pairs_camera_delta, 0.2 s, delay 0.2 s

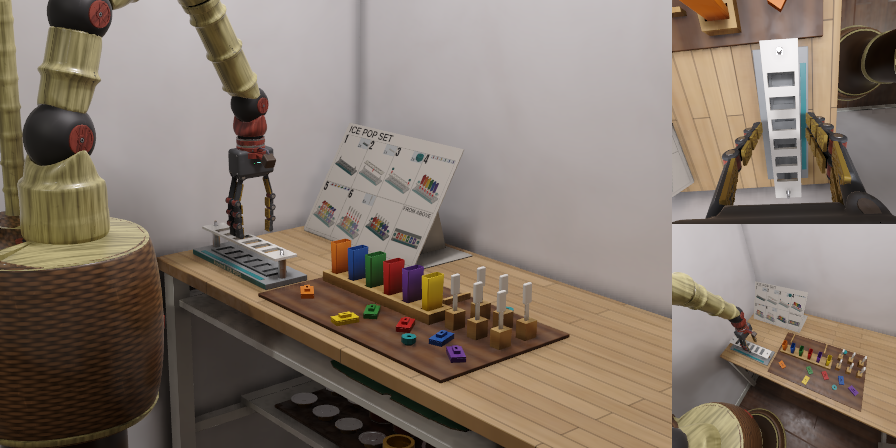R -187 4 2376, 0 96 28, -81 17 -56, 70. Base. Camera 767, 0 -96 -28

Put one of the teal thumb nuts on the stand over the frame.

position x=+57 y=+18 z=-78 rotation rx=+0.0 ry=+7.0 rz=+2.2 grip=-28 | base forward=+0 left=+0 turn_left=+0.0
